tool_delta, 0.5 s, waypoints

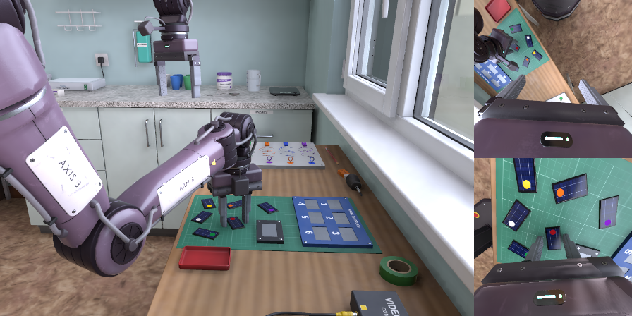R -5 405 732, 0 100 0, 94 0 34, 41. L -142 147 897, 3 100 -6, -76 7 64, 110. Camera 417, 0 33 94, 100 0 0

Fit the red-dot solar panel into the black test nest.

R500501495500500500487 L500500500500500500500
